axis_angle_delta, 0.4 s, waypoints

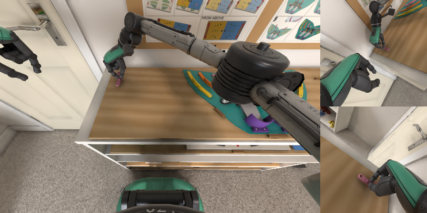R 577 181 41, 1 3 -100, 0 100 3, 0, tips 15 38 124, 17 54 125, 7 44 66, -10 40 58, -21 40 53. L 423 344 185, 0 1 -100, -85 52 1, 8, tips 15 -30 124, 16 -63 126, 7 -44 74, -10 -40 66, -21 -39 60. Base. Head 0 43. Camera 173 0 386, 57 0 -82, 0 -100 0

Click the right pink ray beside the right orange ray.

right position: 0.0 -5.0 5.0; rotation: -0.71 0.70 0.09 0.6; gripper: 0.0; thumb: 0.1 1.0 -0.3; index: 0.1 -0.9 -0.3; middle: 0.0 0.1 -0.2; ring: 0.0 0.1 -0.2; little: 0.0 0.1 -0.2
left position: -0.1 0.0 0.0; gripper: 0.7; thumb: 0.0 0.0 0.0; index: 0.0 0.0 0.0; middle: 0.0 0.0 -0.2; ring: 0.0 0.0 0.0; little: 0.0 0.0 -0.1
base: 0.0 0.0 0.0
head: 0.0 -0.1
